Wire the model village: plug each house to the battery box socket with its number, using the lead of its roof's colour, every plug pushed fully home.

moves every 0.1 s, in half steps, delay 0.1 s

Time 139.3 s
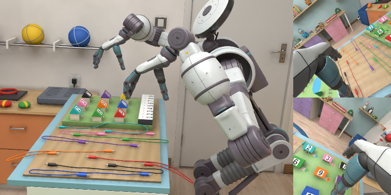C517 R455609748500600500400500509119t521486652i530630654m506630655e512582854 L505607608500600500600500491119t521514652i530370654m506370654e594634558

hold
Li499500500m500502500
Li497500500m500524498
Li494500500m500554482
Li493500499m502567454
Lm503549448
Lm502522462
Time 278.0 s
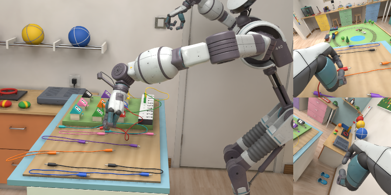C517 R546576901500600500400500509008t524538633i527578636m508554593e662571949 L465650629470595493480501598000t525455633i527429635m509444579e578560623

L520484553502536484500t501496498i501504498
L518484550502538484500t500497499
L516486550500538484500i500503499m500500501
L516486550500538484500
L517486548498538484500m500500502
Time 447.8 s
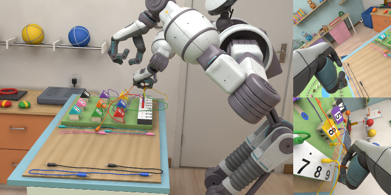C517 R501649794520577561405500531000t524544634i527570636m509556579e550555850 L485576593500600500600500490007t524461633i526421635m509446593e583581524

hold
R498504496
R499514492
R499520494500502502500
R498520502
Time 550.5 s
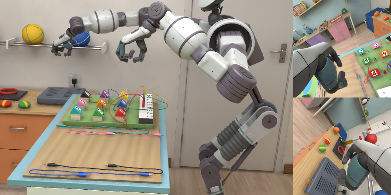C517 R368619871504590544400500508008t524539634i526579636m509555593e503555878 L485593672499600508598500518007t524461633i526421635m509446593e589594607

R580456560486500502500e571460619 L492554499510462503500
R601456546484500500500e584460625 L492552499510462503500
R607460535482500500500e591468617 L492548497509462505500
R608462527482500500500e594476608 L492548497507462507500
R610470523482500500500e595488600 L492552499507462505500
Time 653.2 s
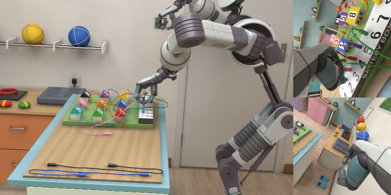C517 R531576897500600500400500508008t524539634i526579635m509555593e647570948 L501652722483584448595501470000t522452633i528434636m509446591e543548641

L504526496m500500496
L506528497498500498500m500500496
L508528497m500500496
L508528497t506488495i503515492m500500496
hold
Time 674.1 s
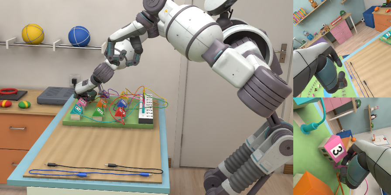C517 R422661758504579562400500506000t524545633i527572636m508556580e506560805 L483576585500600500600500491007t524462633i526422635m508446593e587574517

R501500488t501505498i501495497e495496491
R499500488t501504499i501495498e497496494
R501500490i501496498e495500491
R501500494m500500501
hold
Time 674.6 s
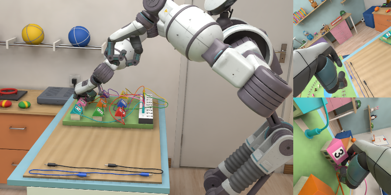C517 R422661756504579562400500506000t524545634i527572636m509555579e505560803 L483576585500600500600500491007t524462633i526422635m508446593e587574517

Rt500504498i500495497
R500500500
hold
Ri501495498
Rt501506497i502493496m500500501
Rt501509496i502490495
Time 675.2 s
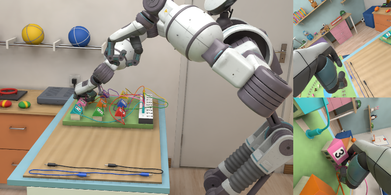C517 R422661756504579562400500506000t524545634i527573636m509556580e505560803 L483576585500600500600500491007t524462633i526422635m508446593e587574517

R500504500t501510495m500500499
R502508500
R502514498i502488494
R502518500t502513494i503486493m500500499
R502518500t502515492i503485491
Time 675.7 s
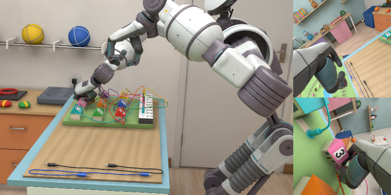C517 R423662756504579562400499506000t524546633i527573636m509555580e505561803 L483576585500600500600500491007t524462633i526422635m508446593e587574517

Rt503516491i503483490
Rt503518490i503480488
R502498500t504520489i504479487 L500500500
hold
Rt504520488
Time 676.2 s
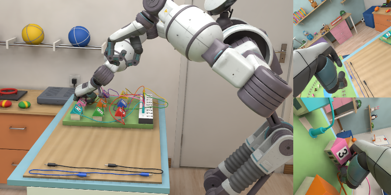C517 R423663756504579562400500506000t523546634i527573637m509556579e505561803 L482576585500600500600500491007t524462633i526422635m508446593e587574517

R502498498i504478486
hold
hold
hold
Rt503518490i503480488m500500501
Rt502509494i502489493m500499506
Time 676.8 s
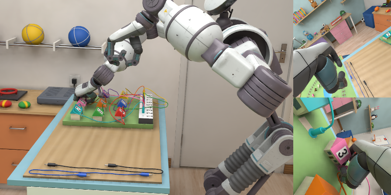C517 R423663756504579562400500506000t524546634i527573637m509556579e505561803 L482576585500600500600500491007t524462633i526422635m508446593e587574517

Rt501498498i500499497m500500507
Rt500493500i499503499m500498510
Rt500493500i499504498m500500511
Rt500494501i499504500
Rt500498500i498501500m500501503
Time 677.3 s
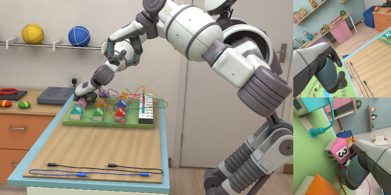C517 R423663755504579562400500506004t524541633i528576635m509554592e505561803 L483576585500600500600500491007t524462633i526422635m508446593e587574517

Ri499500500
hold
hold
R500492502
R500480504
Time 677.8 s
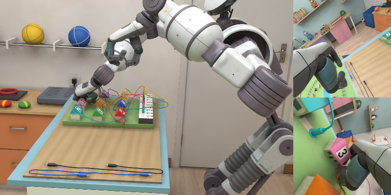C517 R423663756504579562400500506005t524540633i526577635m509555593e505561803 L482576585500600500600500491007t524462633i526422635m508446593e587574517

R498470504e507478509
R500468504e505474505
R500474502e504482502
R498484502
hold
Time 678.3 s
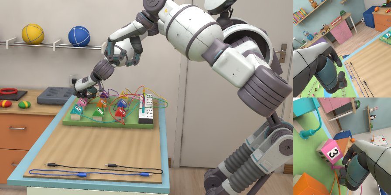C517 R423656756504579562400500506005t524540633i526577635m509555593e506557804 L483576585500600500600500491007t524462633i526422635m508446593e588573517

hold
hold
R502498504t500502500i500499500
R501496508t500505500i501495500
R501498508
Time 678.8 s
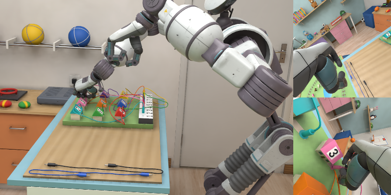C517 R423656757504579562400500506003t524542633i527575635m509555593e507557805 L482576585500600500600500491007t524462633i526422635m508446593e588574517

Ri501495500
Rt500503500i500495500
R500502500
Rt500503500i500495500
R500504500t500503500i501495500
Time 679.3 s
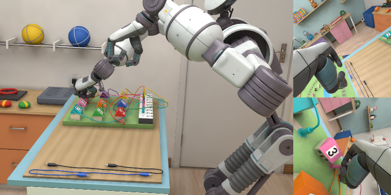C517 R423656758504579562400500506000t524546633i527568635m509554593e507557805 L482576585500600500600500491007t524462633i526422635m508446593e588574517

R500506500t500504500i500498500
R500512500t500504500i500501500
R500516500t501502499i501497499
R500518500t502507496i502490495m500500496
R502520500t503512493i503485492m500499496
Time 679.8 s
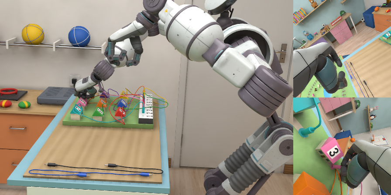C517 R422657758503579562400499506000t523547633i528567636m509555592e506558805 L483576585500600500600500491007t524462633i526422635m508446593e588573517

R504522502t503515492i503484491m500499496
R504524502m500500496
R506524503m500500496
R506528503m500500496
R505532505m500500496
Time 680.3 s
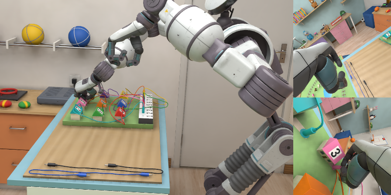C517 R422659757503579561400498507000t523548633i527567635m509554586e506559805 L483576584500600500600500491007t524462633i526422635m508446593e588573517

R507534505
Rm500500496
hold
Rm500501497
hold
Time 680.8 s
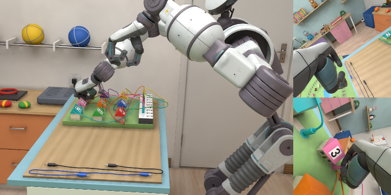C517 R422659757503579561400498507000t523548633i527568635m509555580e506560805 L483576584500600500600500491007t524462633i526422635m508446593e588574517

R507526505t504512493i503487492m500501500e498502498
R505512505t503503497i501497497m500499505e500494500
R505504505t502492500i499509500m500499511e502494502
R506502503t501488501i498512500m500500511e502496502
R504496500t500486502i498514501m500501508e500492498
R500488496t500493501i499508501
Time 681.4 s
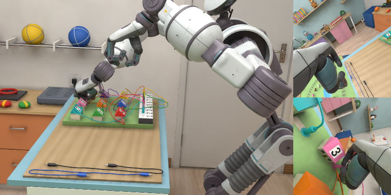C517 R423659758504579561400500506005t524540633i526577635m509554591e506558805 L482576585500600500600500491007t524462633i526422635m508446593e587574517

R499474490i500502500
R500468486i500499500
R497456488t500503500i500497500
R499446492t500502499i500499499
R500436498t500507498i501495498m500499497e509464507
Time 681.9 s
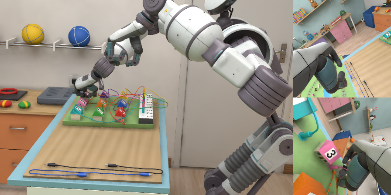C517 R423651755504579562400500506011t524537633i526580635m509555593e507554805 L482576585500600500600500491007t524462633i526422635m508446593e588573517

R500426500t500501500i500498500m500499500e513454508
R500426500t500502499i500496499m500500499e515456510
R500430500t500497501i500501501m500500502e513462508
R500454500t500499500i500499500e509474505
R500478502t500499501i500501501
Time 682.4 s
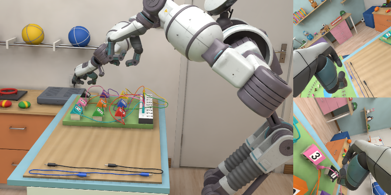C517 R423634755503579562400500506007t524539633i526577634m509554592e510544807 L483576585500600500600500491007t524462633i526422635m508446593e587574517

R500498500
hold
hold
R500500500
B499502500
B498505500
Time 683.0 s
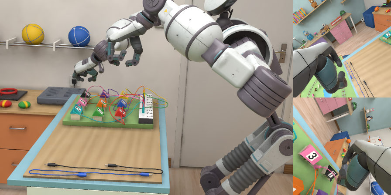C517 R423632755504579562400500506007t524538633i527578635m509554593e510544807 L483576585500600500600500491007t524462633i526422635m508446593e587574517

B497510500
B495514500
B494518500
B492522500
B491526501
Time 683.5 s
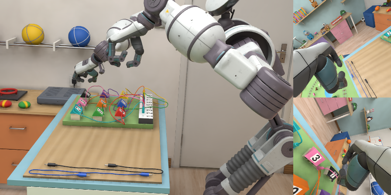C517 R425632749504579562400500506007t524538633i527578635m509554593e512544799 L484576578500600500600500491007t524462633i526422635m508446593e589574509

B490529501
B489531501
B489534500
B488537500
B487539500
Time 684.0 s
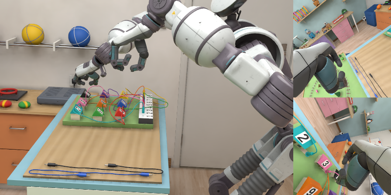C517 R428632732504579562400500506007t524538633i527578635m509554593e516544782 L488576562500600500600500492007t524462633i526422635m508446593e594574493

B486540501
B486540501
B486541500
B486541500
B486541500
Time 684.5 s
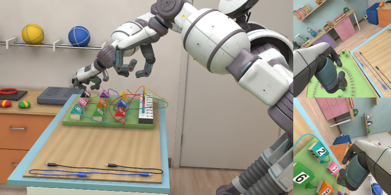C517 R434632711504579562400500506007t524538633i527578635m509554593e521544761 L494576541500600500600500492007t524462633i526422635m508446593e599574471

B486540501
B487539501
B487538501
B488535500
B489533500
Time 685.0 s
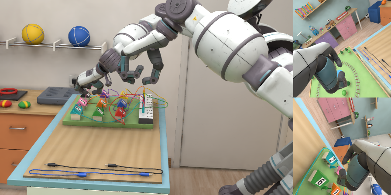C517 R439632690503579562400500506007t524538633i527578635m509554593e526544741 L499576520500600500600500492007t524462633i526422635m508446593e605574451

B490530500
B491527501
B492523500
B493520500
B494516500
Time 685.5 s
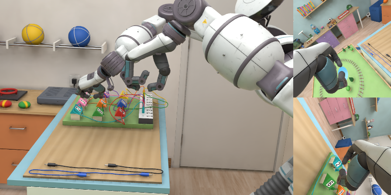C517 R442632676503578562400500506007t524538633i527578635m509554593e529544727 L503576505500600500600500492007t524462633i526422635m508446593e608574438

B496512501
B497507500
B499503500
hold
hold
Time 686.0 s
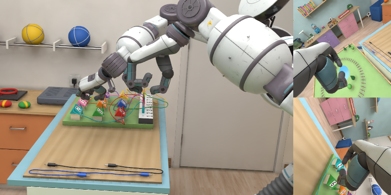C517 R443632671503578562400500506007t524538633i527578635m509554593e530544724 L504576501500600500600500492007t524462633i526422635m508446593e609574434

hold
hold
hold
R495504475496506500500
R490510450492512501500
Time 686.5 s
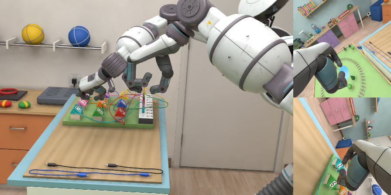C517 R443632671503579562400500506007t524538633i527578635m509554593e529544723 L504576501500600500600500492007t524462633i526422635m508446593e609574434

R486514430486520502500e464516445
R485514424481528504500
R485512424479532504500
R488512430477532505500
R487510438479530508500e475524455
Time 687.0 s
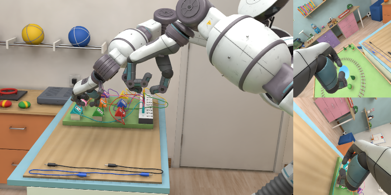C517 R440636653514587548404500527007t524538633i527578635m509554593e521551709 L504576501500600500600500492007t524462633i526422635m508446593e609574434

R489512442479530510500e479522459
R489510442479532510500e482522464
R492514445481532510500e482528464
R490508445480532512500e486524468
R492508449482532514500e487524470
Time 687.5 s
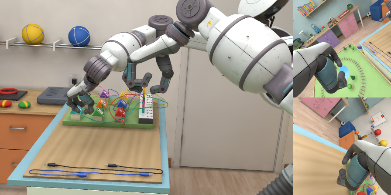C517 R438639637516595526415500553007t524538633i527578635m509554593e516557700 L504576501500600500600500492007t524462633i526422635m508446593e609574434

R492510451482532514500e486524466
R492508449482530514500
R492510449484530516500
R492512449486532516500
R492510449486532518500
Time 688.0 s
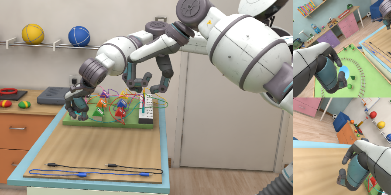C517 R435641624508599508433500574007t524538633i527578635m509554593e513563692 L504576501500600500600500492007t524462633i526422635m508446593e609574434

R492510449486532518500e489520460
R494510449488532519500e489516456
R492510447490530519500
R492510447490530521500
R492512447491532521500
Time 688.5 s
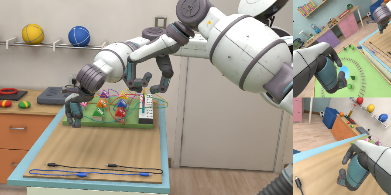C517 R433644610492600496456500590007t524538633i527578635m509554593e510569681 L504576501500600500600500492007t524462633i526422635m508446593e609574434

R492512445493532523500
R491510441493532523500e492520433
R491512441495532522500
R489512436495530522500
R490520434497530524500
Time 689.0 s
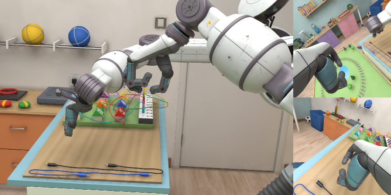C517 R430646595472596495483500599007t524538633i527578635m509554593e508575663 L504576501500600500600500492007t524462633i526422635m508446593e609574434

R488528434499532524500e507562404
R489544436501530522500e516586401
R492560445502528520500e522586402
R494568463502520516500e523572424
R496562479501512512500e522564452
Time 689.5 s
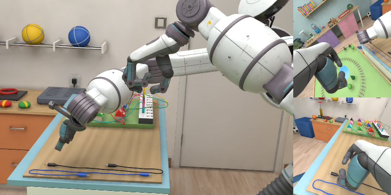C517 R426656581455589504509500600007t524538633i527578635m509554593e512593640 L504576501500600500600500492007t524462633i526422635m508446593e609574434

R499554494
R500542498
R498522500
R500510498500500500500
R500500500
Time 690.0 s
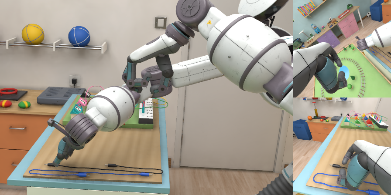C517 R426667579452588506512500599007t524538633i527578635m509554593e515600636 L504576501500600500600500492007t524462633i526422635m508446593e609574434

hold
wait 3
R500500500
hold
hold
R491508507t500501500
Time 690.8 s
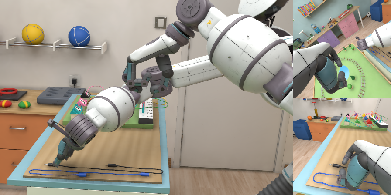C517 R426667579452588506512500599007t524538633i527578635m509554593e515600636 L504576501500600500600500492007t524462633i526422635m508446593e609574434

R482516514t500503499i500498499m500500498
R473522521t500502500i500499500m499500500
R471524521t500501500
R476526519t500502500i500498500m500500498
R482528514500500502500t500503499m500500496
